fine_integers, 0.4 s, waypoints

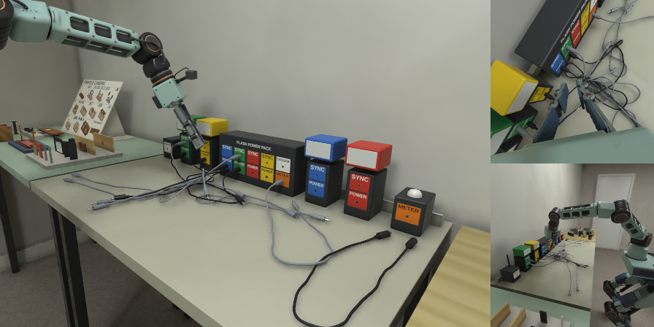R 694 152 123, 33 -33 -88, -71 -70 0, 22. Base. Camera 115 -565 312, 71 65 -27, 68 -74 2
69390,15179,12277,26596,-11148,6637,2180,0,0,0

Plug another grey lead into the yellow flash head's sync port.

66141,9929,12202,22758,-16622,5430,2181,27,1,-3
